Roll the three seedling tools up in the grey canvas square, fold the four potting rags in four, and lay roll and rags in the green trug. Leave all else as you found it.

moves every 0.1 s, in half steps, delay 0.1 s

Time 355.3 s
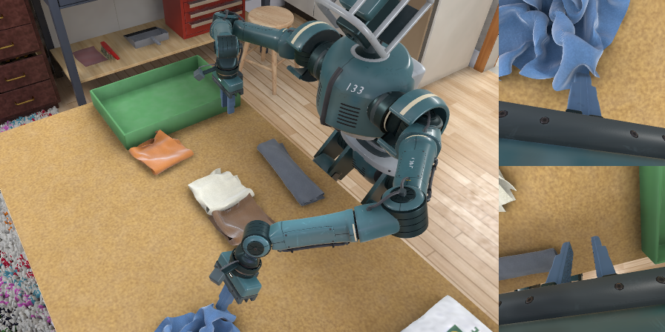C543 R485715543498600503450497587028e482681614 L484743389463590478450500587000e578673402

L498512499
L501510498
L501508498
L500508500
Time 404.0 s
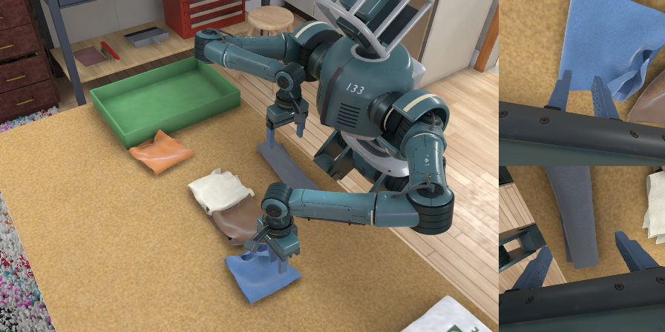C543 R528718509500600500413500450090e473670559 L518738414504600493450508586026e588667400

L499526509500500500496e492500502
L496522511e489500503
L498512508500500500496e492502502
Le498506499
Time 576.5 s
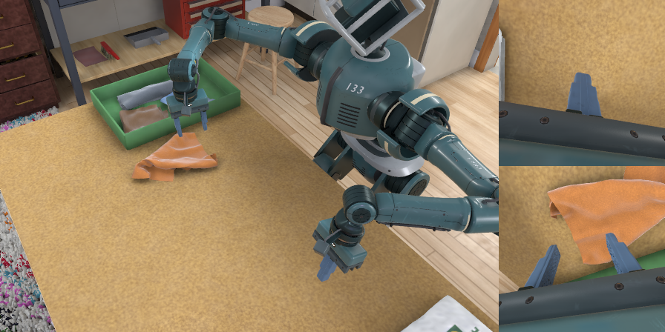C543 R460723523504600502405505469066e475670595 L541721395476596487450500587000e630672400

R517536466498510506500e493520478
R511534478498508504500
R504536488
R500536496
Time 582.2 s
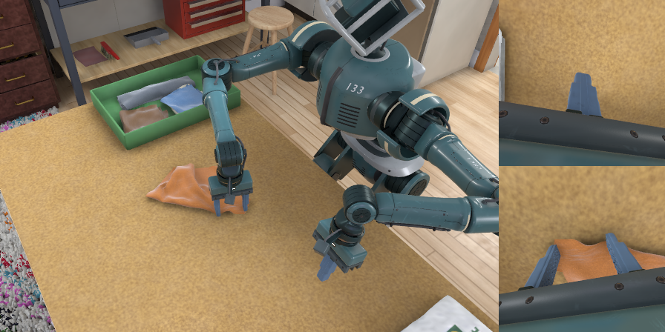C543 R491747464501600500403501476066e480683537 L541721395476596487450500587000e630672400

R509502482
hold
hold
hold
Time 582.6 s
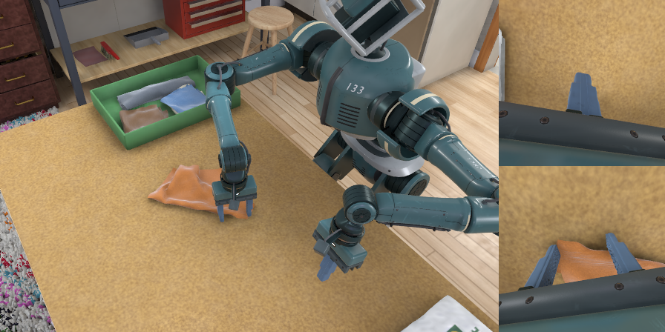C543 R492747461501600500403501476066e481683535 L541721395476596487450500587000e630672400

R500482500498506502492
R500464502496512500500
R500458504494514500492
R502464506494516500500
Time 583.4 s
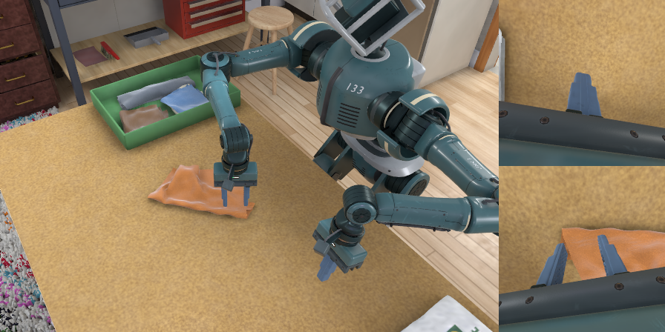C543 R493736464499600492400499499041e478678541 L541721395476596487450500587000e630672400

R499480540490532504500
R499482544490534504500
R501484550490534502500
R498486552490532502500
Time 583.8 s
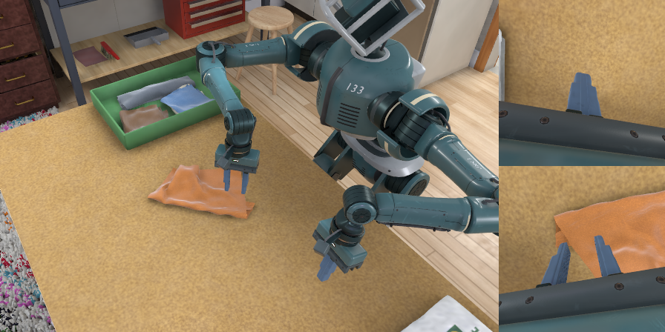C543 R492731475493598484404498528036e473675555 L541721395476596487450500587000e630672400

R499488550490532502500
R499490546490532502500
R499492542490532504500
R499496538490532504500
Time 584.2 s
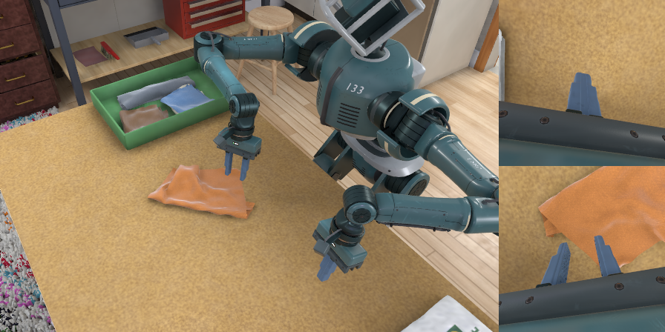C543 R492728485487597478413499550036e471674567 L541721395476596487450500587000e630672400

R499498532492532506500
R499500530496532506500
R499502528496532508500e500490512
R499504528496530508500
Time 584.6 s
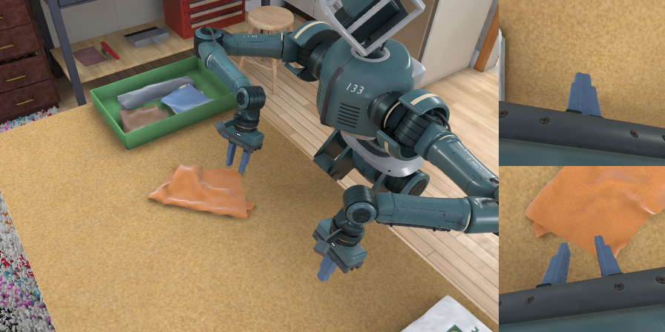C543 R492728492477595478428499569036e471673572 L541721395476596487450500587000e630672400

R499504526496530508500
R499506526496530508500
R499506526496532508500
R499508526496532508500
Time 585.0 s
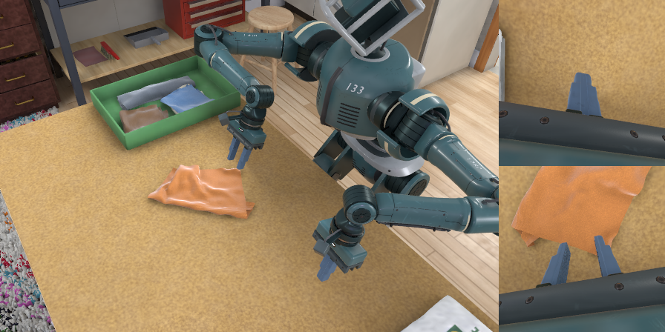C543 R492729497468593480443498582036e471673572 L541721395476596487450500587000e630672400

R501510524496530510500
R499512522496530510500
R499512520496530508500
R501514520496530508500
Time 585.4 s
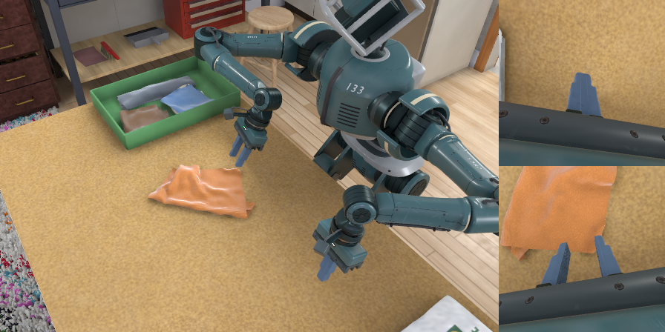C543 R492731502458589486465498593036e471674571 L541721395476596487450500587000e630672400

R501518518496530508500
R502518516496528508500e501506480
R502510510498518504500e502504484
R500504502500506502500e500504494
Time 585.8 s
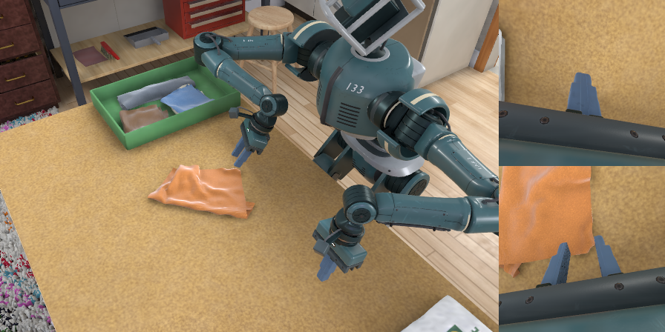C543 R492735506451587492485500599036e471677567 L541720395476596487450500587000e630672400

Re500502498
hold
R500500500
R498512502
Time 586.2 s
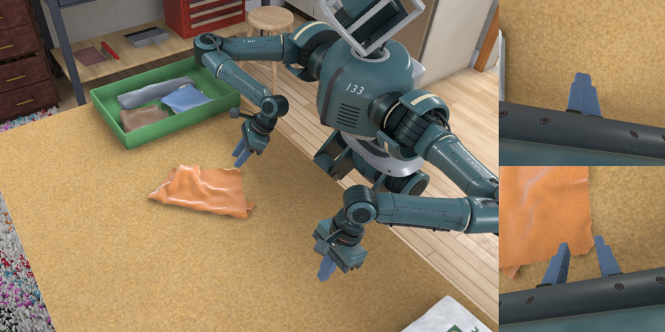C543 R492735506450586493486500599036e471677567 L541721395476596487450500587000e630672400

R496526504498500500500
R496530504
R496526504
R496520502498500500500
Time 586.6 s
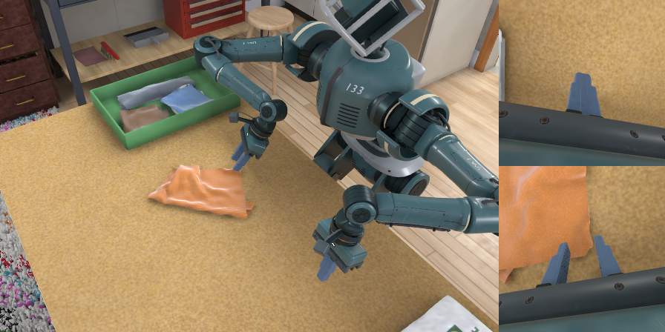C543 R491741506450586492486501599036e471681568 L541721395476596487450500587000e630672400

R498518502
R500516500
R500514500
R500512500
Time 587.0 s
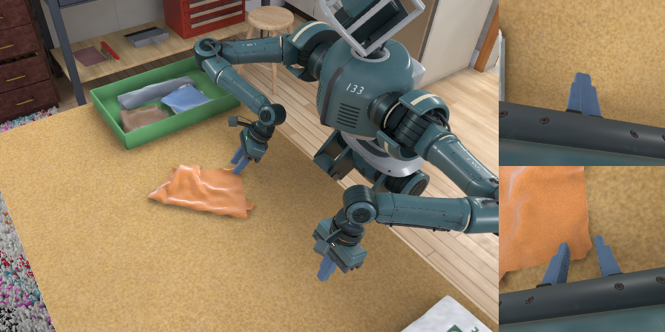C543 R491744507450586492486502599036e471682568 L541721395476596487450500587000e630672400

R500510500
R500506500
R500504500
hold
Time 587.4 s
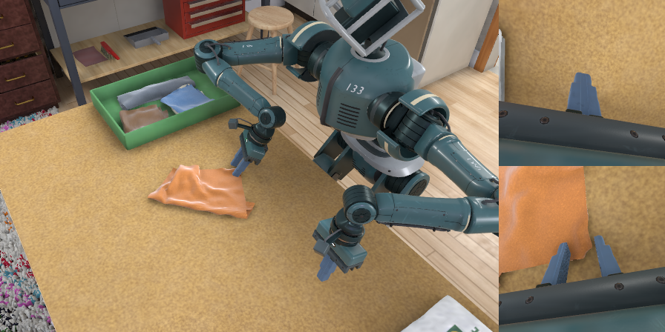C543 R491746507450586492486502599036e471684568 L541721395476596487450500587000e630672400

hold
R500502500500500498497
hold
R500502498500500500497
hold
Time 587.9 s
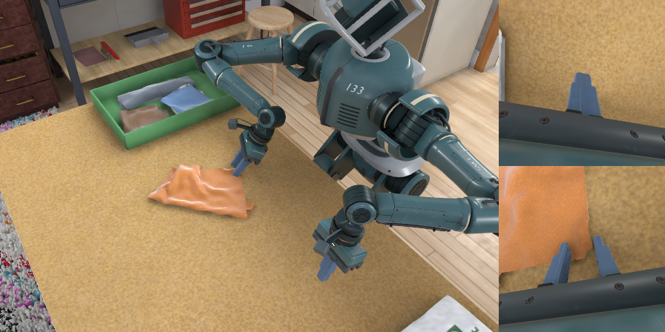C543 R491746507451587491486502599030e471684568 L541721395476596487450500587000e630672400

R500502500500500500497
hold
R500502502502500500497
hold
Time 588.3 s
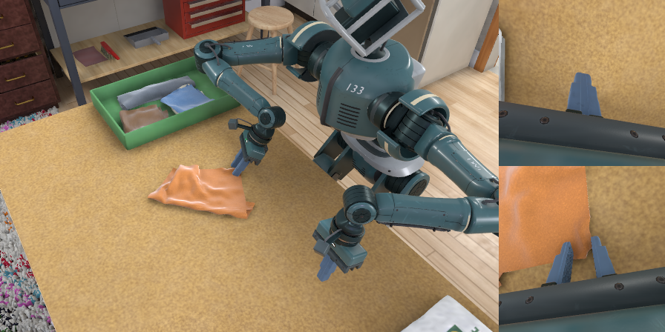C543 R491746506451587491486502599025e471684568 L541721395476596487450500587000e630672400

R500502500500500500497
hold
R500502502500500500497
hold
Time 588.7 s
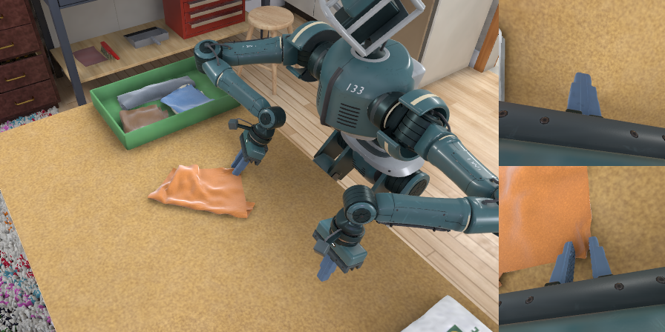C543 R491746506451586491486502599022e471684568 L541721395476596487450500587000e630672400

R500502502502500500497
hold
R500502500500500500497
hold
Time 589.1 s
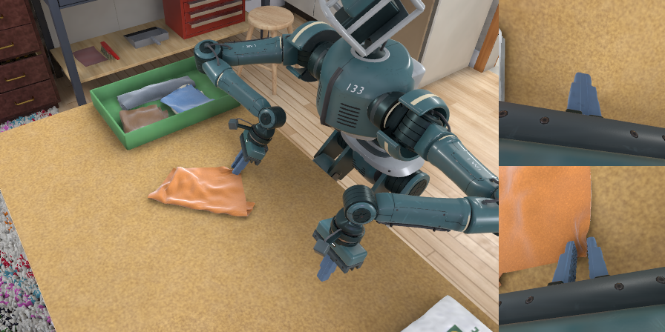C543 R491746506450586491486502599016e471684568 L541721395476596487450500587000e630672400

R500502500500500500497
hold
R500502500500500498497
hold
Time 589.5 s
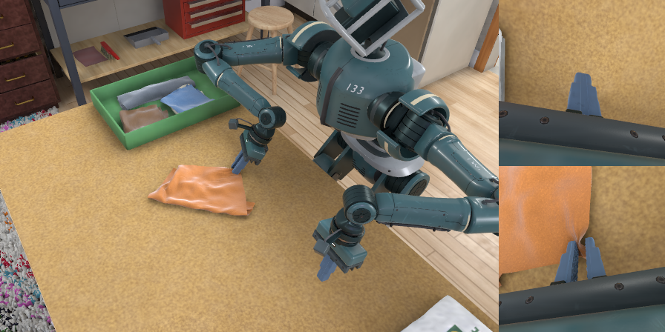C543 R491746506450586491486502599011e471684568 L541721395476596487450500587000e630672400

R500502498
hold
R500502496
hold
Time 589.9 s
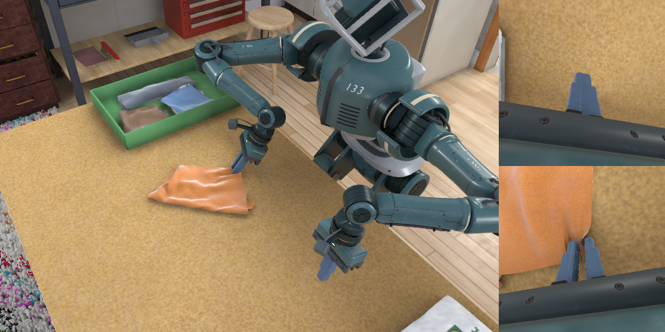C543 R491746506451587491486502599011e471684568 L541721395476596487450500587000e630672400

hold
R500502496
hold
hold
R500502498
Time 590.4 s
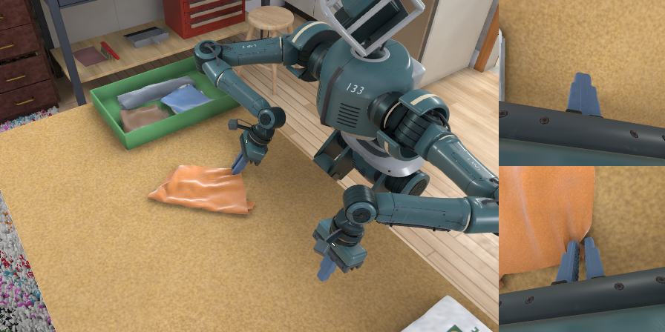C543 R491746506451587491486502599011e471684568 L541721395476596487450500587000e630672400

R500502496
hold
R500502496
hold
R500502496
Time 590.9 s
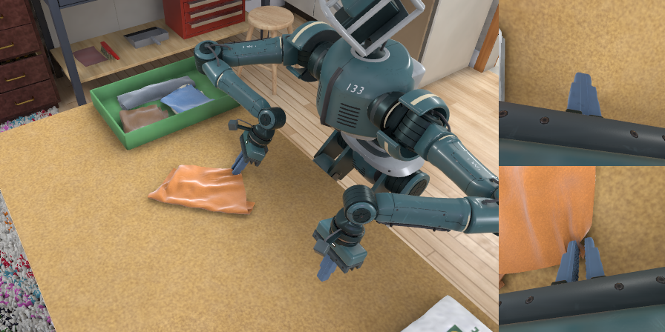C543 R491746505451587491486502599011e471684567 L541721395476596487450500587000e630672400

hold
R500502496
hold
hold
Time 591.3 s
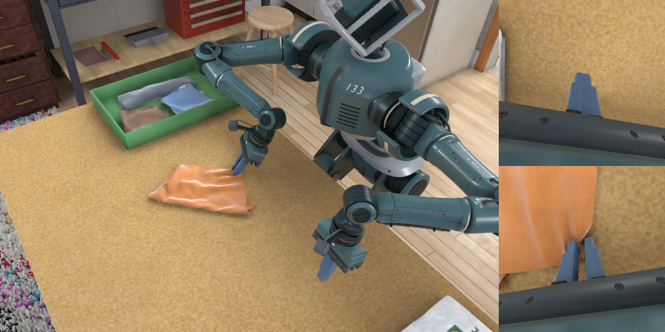C543 R491746505451587491486502599011e471684567 L541721395476596487450500587000e630672400

hold
R500500498500500500497
hold
R500498498
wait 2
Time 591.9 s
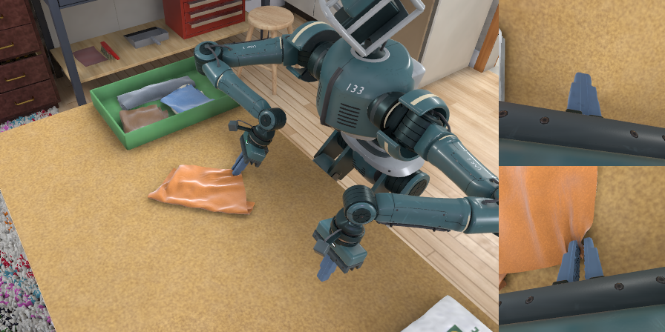C543 R491746504451587491486502599009e471684566 L541721395476596487450500587000e630672400

hold
R496498506502498500500
R490494514e497484518
R487494518502498500500
R487496518
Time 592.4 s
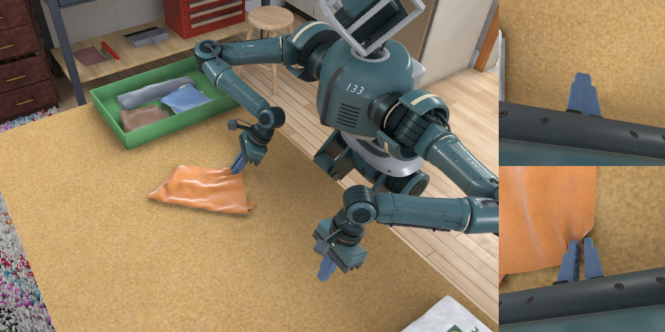C543 R490745506451587492485501599009e471683568 L541721395476596487450500587000e630672400

R485498518502496500497
R485496518
R485498520500496500497
R483500520500494500500
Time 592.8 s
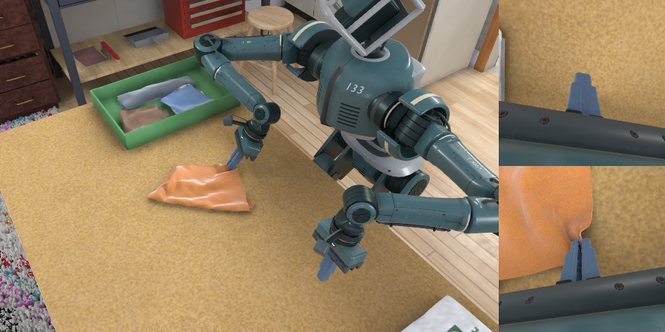C543 R487744510451587492483500599003e471681574 L541721395476596487450500587000e630672400

R483500520500492500500
R483498522500494500506
R483500522500494500500
R481500523500494500500
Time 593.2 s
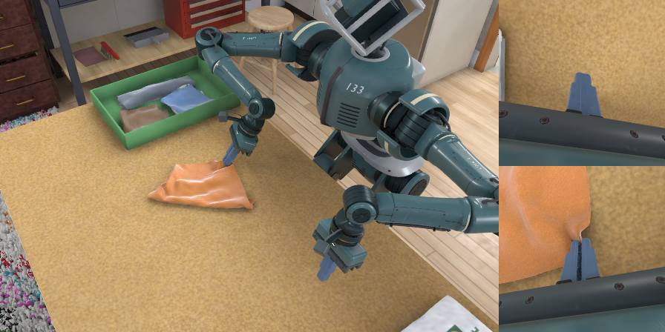C543 R484744514451587489478500598003e471680582 L541721395476596487450500587000e630672400

R481500523500494500500
R481498523500494500500
R481498523500494500500
R479500525500494500500
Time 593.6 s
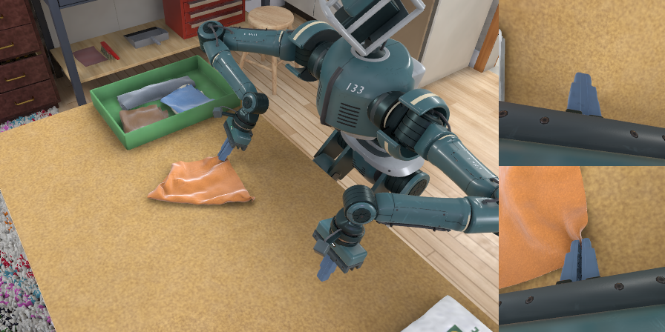C543 R479744519452587487474500597003e473679592 L541721395476596487450500587000e630672400

R479500525500492500500
R479500525500492500500e517488549
R479500527500494500500
R477500527500494500500
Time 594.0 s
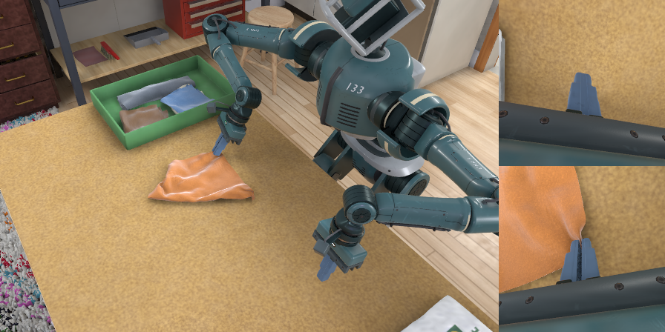C543 R475744525453587484469500595003e477678602 L541721395476596487450500587000e630672400

R477500529500494500500
R477500529500494500500
R477500529500494500500
R475500531500494500500
